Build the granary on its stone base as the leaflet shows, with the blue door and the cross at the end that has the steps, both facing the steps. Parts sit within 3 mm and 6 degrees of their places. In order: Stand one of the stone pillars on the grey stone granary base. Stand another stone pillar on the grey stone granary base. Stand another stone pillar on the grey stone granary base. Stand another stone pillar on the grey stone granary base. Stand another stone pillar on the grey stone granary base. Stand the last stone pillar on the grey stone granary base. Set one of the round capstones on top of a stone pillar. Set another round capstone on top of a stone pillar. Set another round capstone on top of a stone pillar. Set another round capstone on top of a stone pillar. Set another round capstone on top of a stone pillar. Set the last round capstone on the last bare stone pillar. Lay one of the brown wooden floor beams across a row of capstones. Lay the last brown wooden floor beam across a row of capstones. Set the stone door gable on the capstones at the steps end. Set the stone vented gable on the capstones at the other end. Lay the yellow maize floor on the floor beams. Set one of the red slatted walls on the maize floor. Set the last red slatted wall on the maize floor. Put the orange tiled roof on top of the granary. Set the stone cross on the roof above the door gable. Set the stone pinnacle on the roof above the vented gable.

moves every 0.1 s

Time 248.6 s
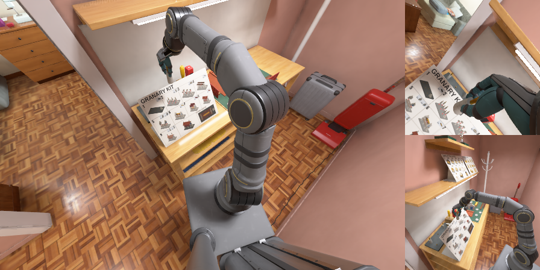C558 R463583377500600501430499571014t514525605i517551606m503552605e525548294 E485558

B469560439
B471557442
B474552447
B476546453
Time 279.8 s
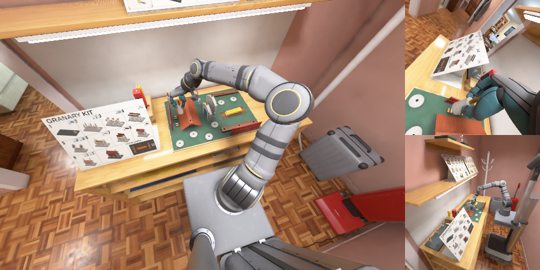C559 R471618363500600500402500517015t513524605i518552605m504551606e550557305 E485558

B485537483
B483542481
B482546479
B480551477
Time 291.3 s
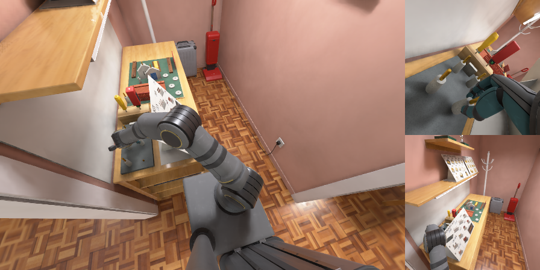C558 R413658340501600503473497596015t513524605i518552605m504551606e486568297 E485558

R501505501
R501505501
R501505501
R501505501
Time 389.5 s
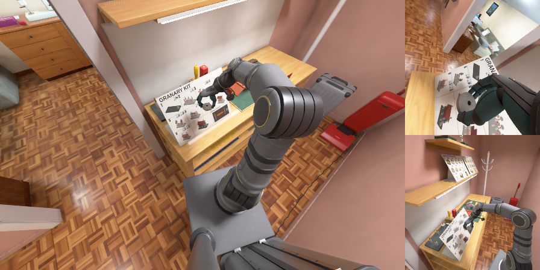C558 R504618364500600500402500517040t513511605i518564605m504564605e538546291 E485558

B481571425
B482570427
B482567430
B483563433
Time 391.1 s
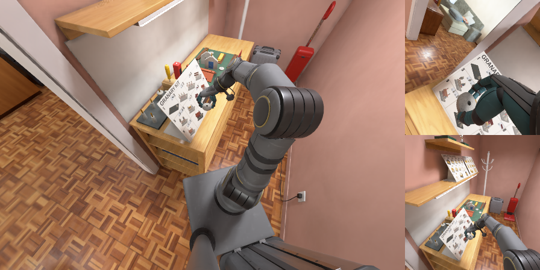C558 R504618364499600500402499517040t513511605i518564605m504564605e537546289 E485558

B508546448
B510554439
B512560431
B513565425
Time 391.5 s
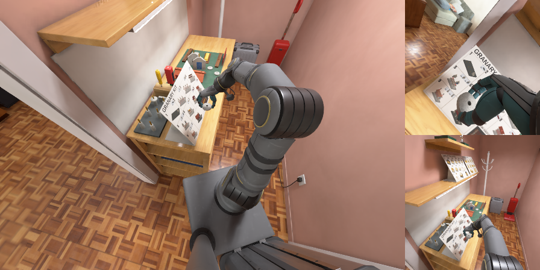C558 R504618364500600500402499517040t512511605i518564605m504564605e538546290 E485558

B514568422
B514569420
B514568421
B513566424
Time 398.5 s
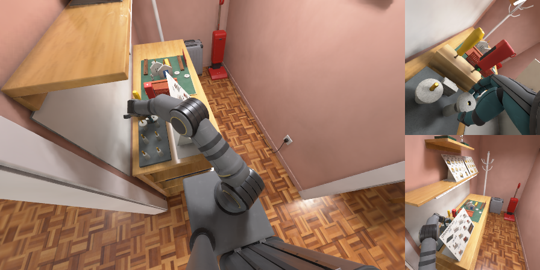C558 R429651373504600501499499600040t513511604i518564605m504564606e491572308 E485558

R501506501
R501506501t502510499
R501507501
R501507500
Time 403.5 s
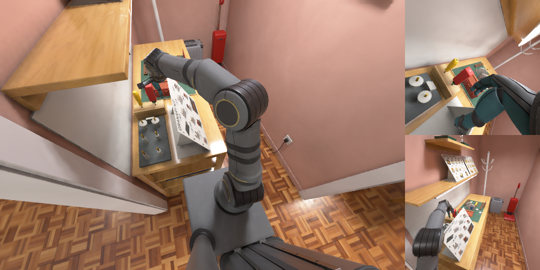C558 R450604375501600502448499586059t513503604i518575605m504575605e519550298 E485558

R545457505499483500500
R545469505499487500500
R536481504499491500500
hold
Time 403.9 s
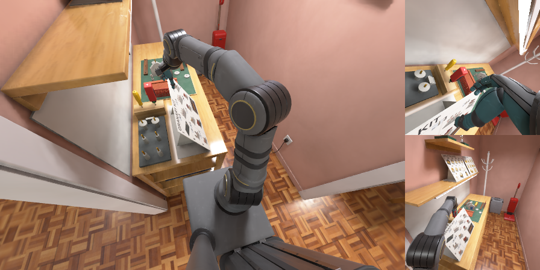C558 R463594377501600502437499577059t513503604i518575605m504575605e526547293 E485558

R510496502
R504499501
R502500501500500500500
hold
hold
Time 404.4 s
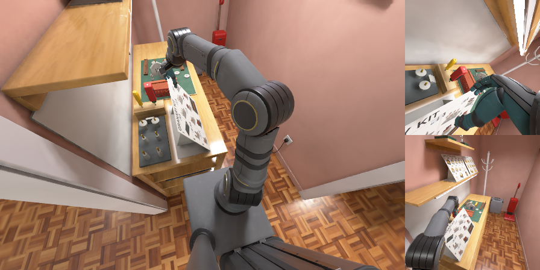C558 R464594377501600502436499577059t513503604i518575605m504575605e527547293 E485558

B500499501
B500495506
B499487514
B499478524
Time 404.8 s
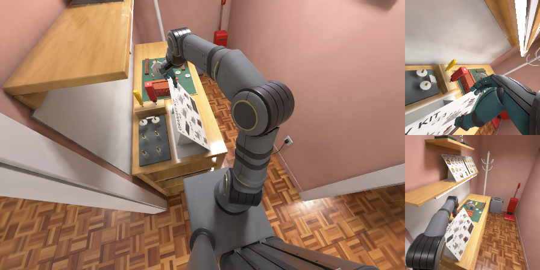C558 R465594377501600502436499577059t513503604i518575605m504575605e528547293 E485558

B499469534
B499460544
B498452553
B499446560
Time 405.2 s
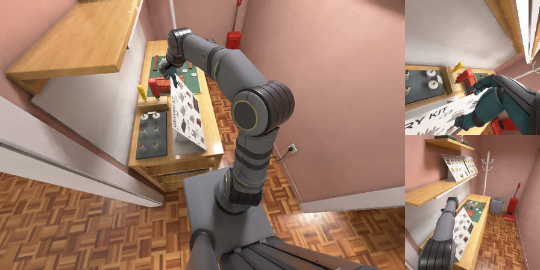C558 R465594377501600502436499577059t513503604i518575605m504575605e529547293 E485558

R501499500 B499440566
B500435572
B500431576
B500429579
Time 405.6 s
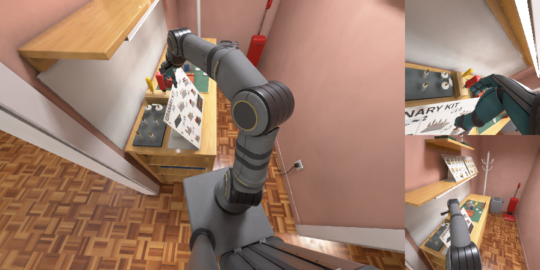C558 R464594377501600502436499577059t513503604i518575605m504575605e527547293 E485558

B500427581
B500427581
B500428580
B500430578
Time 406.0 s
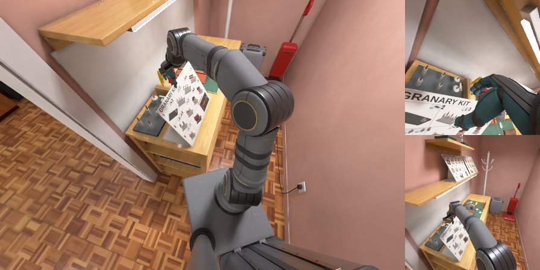C558 R464594377501600502436499577059t513503604i518575605m504575605e526547293 E485558

B500433574
B500437569
B499442564
B499449557
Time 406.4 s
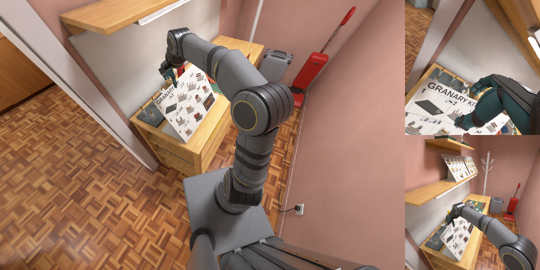C558 R464594377501600502436499577059t513503604i518575605m504575605e528547293 E485558

B499457548
B499464539
B499473530
B499482521
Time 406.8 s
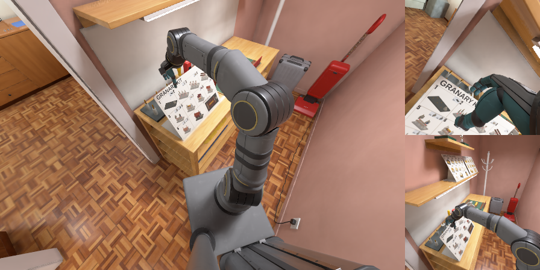C559 R464594377501600502436499577059t513503604i518575605m504575605e527547293 E485558

B499491511
B500495504
B503493505
B506486510
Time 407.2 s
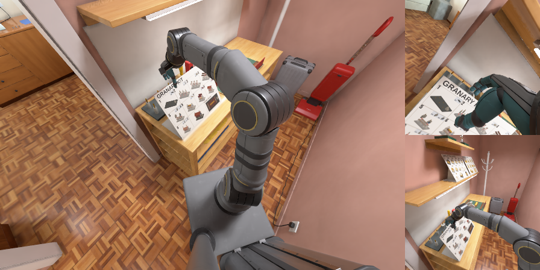C558 R464594377501600502436499577059t513503604i518575605m504575605e527547293 E485558

B510478515
B513471519
B516465524
B518459529
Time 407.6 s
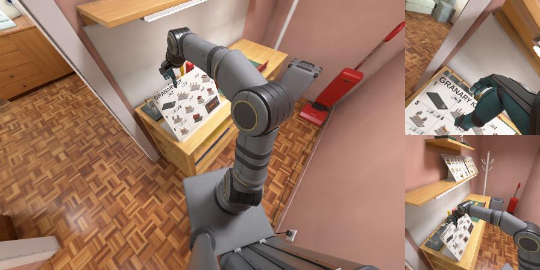C558 R465594377501600502436499577059t513503604i518575605m504575605e527547293 E485558

B521453533
B523448537
B525444540
B527440542
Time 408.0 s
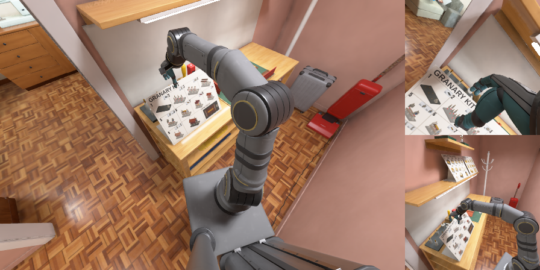C558 R464594377501600502436499577059t513503604i518575605m504575605e527547293 E485558

B529437544
B530434547
B531433548
R501500501 B532432548
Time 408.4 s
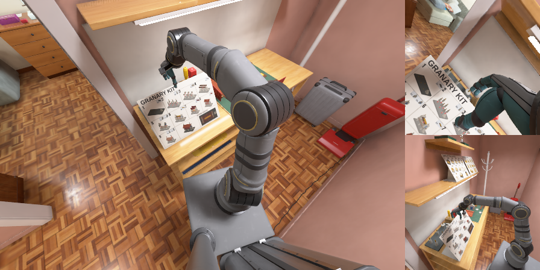C558 R464594377501600502436499577059t513503604i518575605m504575605e527547293 E485558

B532432548
B531432548
B530434547
B529436545
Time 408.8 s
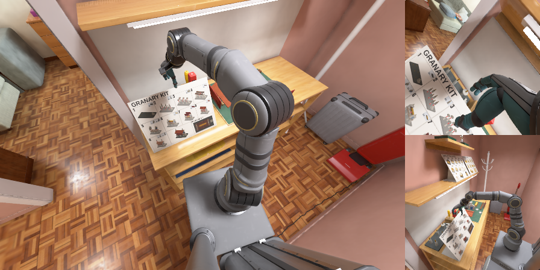C558 R464594377501600502436499577059t513503604i518575605m504575605e526547293 E485558

B528439543
B526442541
B524447538
B522452534
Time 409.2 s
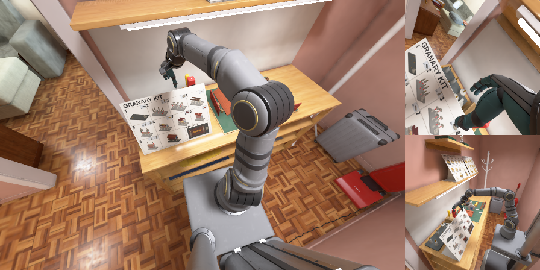C559 R464594377501600502436499577059t513503604i518575605m504575605e526547292 E485558

B519457530
B516462526
B514469522
B511476517
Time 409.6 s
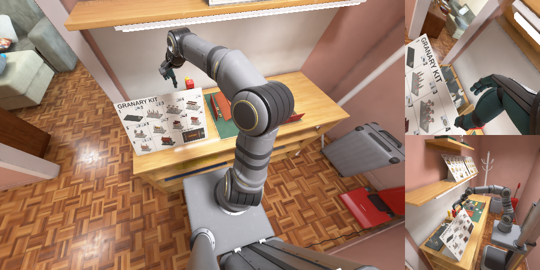C559 R464594377501600502436499577059t513503604i518575605m504575605e526547292 E485558

B507483512
B504490507
hold
hold
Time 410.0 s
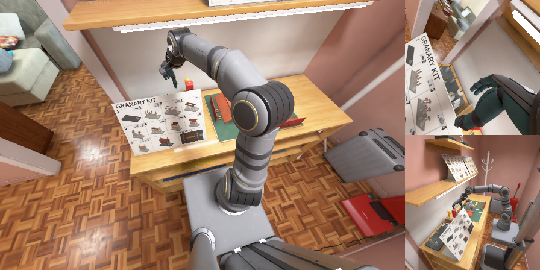C559 R464594377501600502436499577059t513503604i518575605m504575605e526547292 E485558

hold
hold
hold
R513503492500501500500
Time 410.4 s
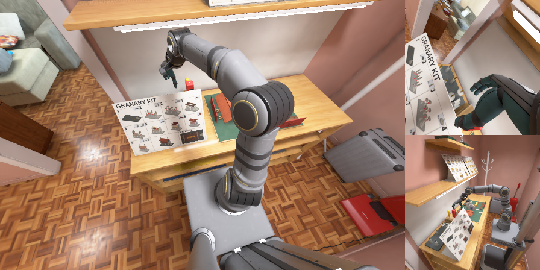C558 R464594377501600502436499577059t513503604i518575605m504575605e527547293 E485558

R527507484500503500500
R543511474500505500500
R553514468500507500500
R559518466499508500500
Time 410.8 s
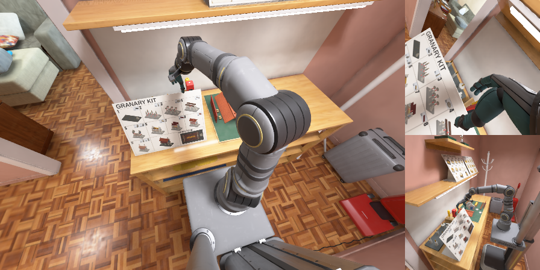C558 R475597370501600502439499579059t513503604i518575605m504575605e527544280 E485558

R563521468499509500500
R566524473499510500500
R567526478499511500500
R567529485499511500500
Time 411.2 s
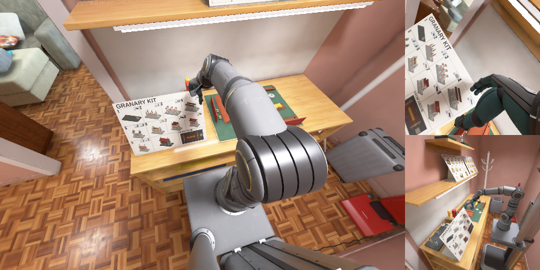C558 R495604361501600502448499585059t513503604i518575605m504575605e523544264 E485558

R567532491499512500500
R567535498499512500500
R566537503499512500500
R565538507499512500500
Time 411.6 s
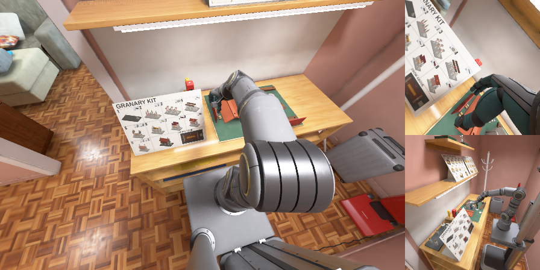C558 R516615359500600501459499591059t513503604i518575605m504575605e525544262 E485558

R565539508499512499500
R565539508500512499500
R565539508500512499500
R565539508500512500500
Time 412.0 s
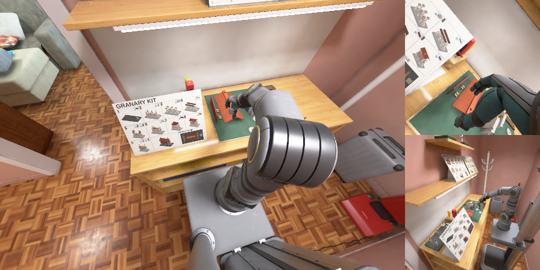C558 R536627362500600501471499596059t513503604i518575605m504575605e529543271 E485558

R565539508500512500500
R564539509500512500500
R564540508500511499500
R562543508500511499500
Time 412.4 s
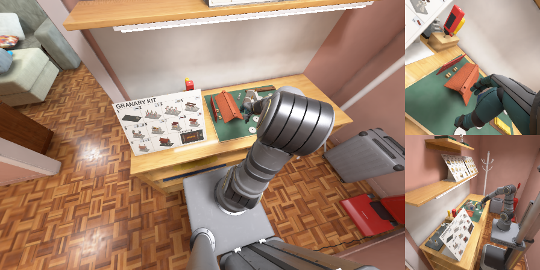C558 R557639364499600500484500599059t513503604i518575605m504575605e536545284 E485558

R558546507500510499500e537518539
R549549506500509500500
R538549505500507500500
R524544504500505500500
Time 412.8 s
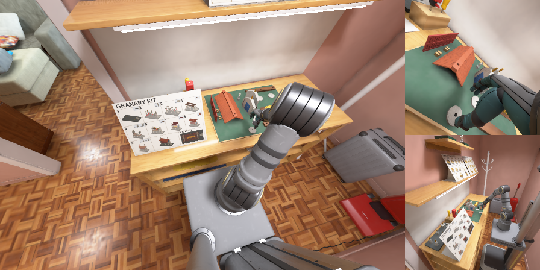C558 R573654366500600500494500600059t513503604i518575605m504575605e548551296 E485558

R513537503500504500500
R506527501
R502518501
R500510501
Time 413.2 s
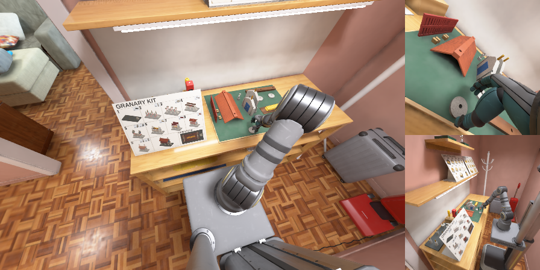C558 R577665367499600500497500600059t513503604i518575605m504575605e554556301 E485558

R500505501
hold
R500501500
hold
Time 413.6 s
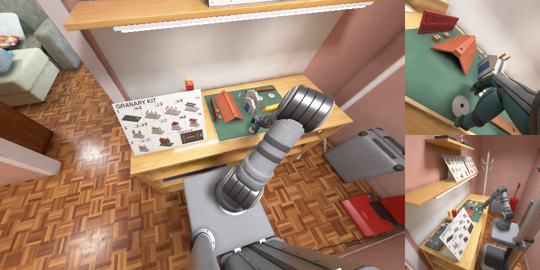C558 R577666367500600500497500600059t513503604i518575605m504575605e555557301 E485558

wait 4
R499500501
hold
hold
R499500500
hold
hold
hold
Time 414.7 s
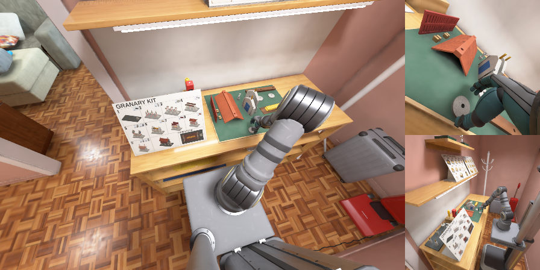C558 R576666367500600500497500600059t513503604i518575605m504575605e555557301 E485558

R501508501500500499500
R502515501
R502520501
R501519501
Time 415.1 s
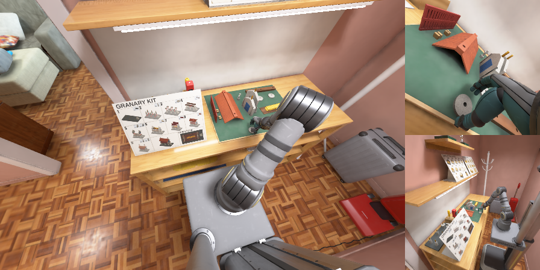C558 R577670367500600500497500600059t513503604i518575605m504575605e557559303 E485558

hold
R500506500
R500502500
hold
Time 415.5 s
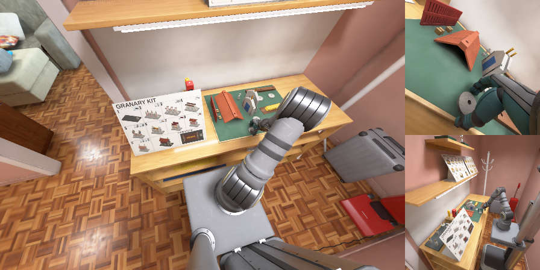C558 R577673367500600500497500600059t513503604i518575605m504575605e558560304 E485558

hold
hold
Rt499506500i500495500m500495500
hold
Ri500495500m500495500
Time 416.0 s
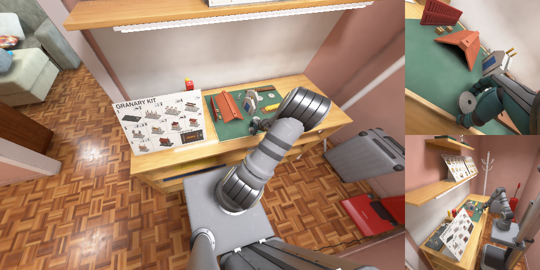C558 R577673367500600500497500600052t513507604i518571605m504572605e558560304 E485558

Rt500505500i500495500m500495500
Rt500504500i500495500m500495500
Rt500504500i500495500m500495500
Rt500504500i500495500m500495500
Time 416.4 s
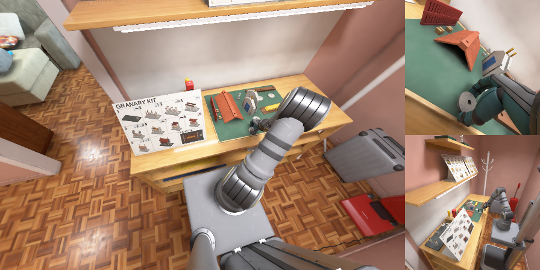C558 R577673367500600500497500600042t512511604i518566605m504566605e558560304 E485558

Rt500499500i500501500m500495500
Ri500499500m499500500
Rt501505500i500497500m500500499
Rt501511499i500494499m500499499
Rt501514498i500492499m500496499
R500495501i500491499
